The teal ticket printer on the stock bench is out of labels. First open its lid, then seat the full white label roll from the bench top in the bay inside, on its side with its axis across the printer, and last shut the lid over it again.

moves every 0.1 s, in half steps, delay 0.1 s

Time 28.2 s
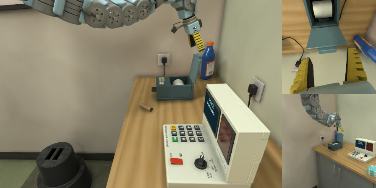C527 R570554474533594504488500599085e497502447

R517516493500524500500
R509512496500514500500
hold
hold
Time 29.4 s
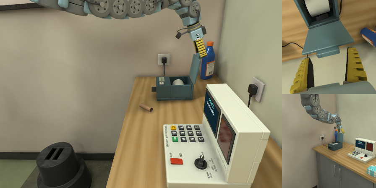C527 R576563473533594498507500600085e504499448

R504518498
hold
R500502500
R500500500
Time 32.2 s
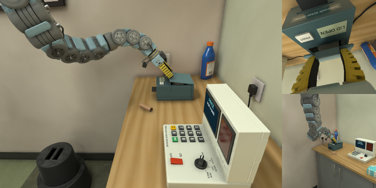C527 R536588475563577495507500600058e441544461

R488528503499498498500
R491524504500498500500
R489524505
hold
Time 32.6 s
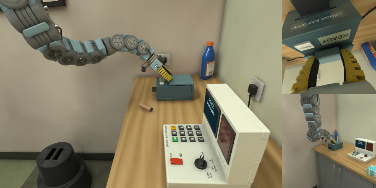C527 R535593475567574495507500600057e438548459

hold
R496502500500500500500
hold
hold
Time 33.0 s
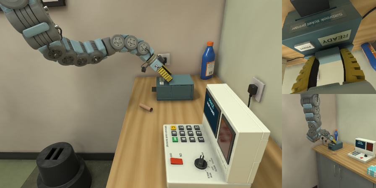C527 R535593475567574495507500600057e437548459

hold
R499500498
hold
hold
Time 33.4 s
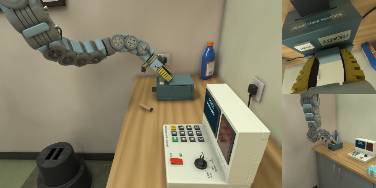C527 R535593475567574495507500600057e438548459

hold
R499500498500500500528
hold
hold
hold
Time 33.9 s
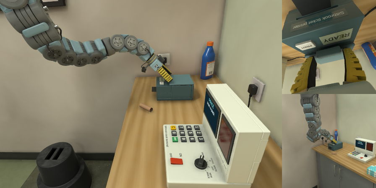C527 R535593475568574495508500600079e438548459

hold
hold
R497498503500500500507
R488484503
R478468505
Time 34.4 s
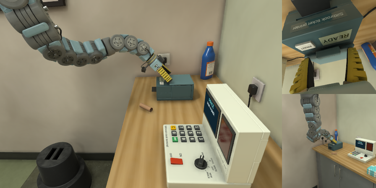C527 R535593475567574495507500600086e437548459

R467450505
R463440504
R465444504
R473454502
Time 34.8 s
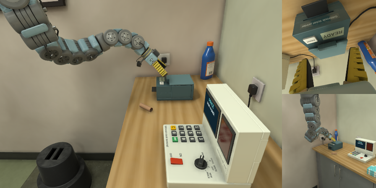C527 R528583476567574496507499600092e430544462

R486472503
hold
hold
hold
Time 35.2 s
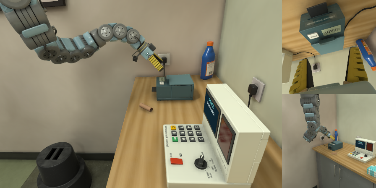C527 R524577476568574495507500600092e427542464

R500500500
hold
hold
hold
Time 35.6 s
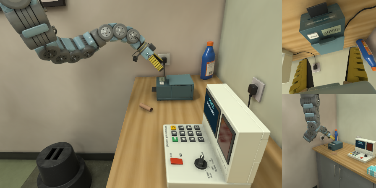C527 R524577476567574495507500600092e427542464

hold
hold
hold
